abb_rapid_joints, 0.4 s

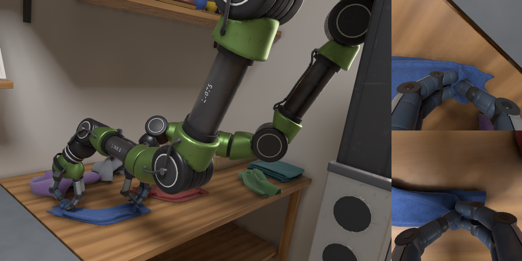R joints -27 17 75 36 -74 112, 514 72 36, 0 0 -100, 0 -100 0, 0, tips 0 -4 141, 12 7 144, -12 6 144. L joints -1 13 80 -25 -61 -139, 603 251 36, 0 0 -100, 83 56 -1, 0, tips 0 6 141, 12 -6 144, -12 -6 144. Torso joints 697. Base. Camera -266 745 533, 63 -74 -23, -74 -66 13
T_ROB_R: MoveAbsJ [-27.2,16.5,74.8,36.4,-73.9,112.3], vmax, fine, tool0;
T_ROB_R: g_MoveTo 0.0;
T_ROB_R: Set_thumb [0.0,-3.6,140.5];
T_ROB_R: Set_index [11.5,6.8,143.9];
T_ROB_R: Set_middle [-11.5,5.8,143.8];
T_ROB_L: MoveAbsJ [-1.2,12.7,80.1,-25.0,-60.9,-138.8], vmax, fine, tool0;
T_ROB_L: g_MoveTo 0.0;
T_ROB_L: Set_thumb [0.0,5.5,141.1];
T_ROB_L: Set_index [11.5,-6.2,143.6];
T_ROB_L: Set_middle [-11.5,-6.0,143.7];
Set_torso [697.4];
Set_base [0.0,0.0,0.0];

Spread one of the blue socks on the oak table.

T_ROB_R: MoveAbsJ [-27.0,17.0,71.5,36.9,-71.7,110.3], vmax, fine, tool0;
T_ROB_R: Set_thumb [0.0,9.9,133.3];
T_ROB_R: Set_index [11.5,-6.8,137.5];
T_ROB_R: Set_middle [-11.5,-7.2,137.7];
T_ROB_L: MoveAbsJ [-1.3,13.3,76.8,-25.7,-58.4,-137.3], vmax, fine, tool0;
T_ROB_L: Set_thumb [0.0,-10.5,132.1];
T_ROB_L: Set_index [11.5,6.7,137.5];
T_ROB_L: Set_middle [-11.5,6.5,138.5];
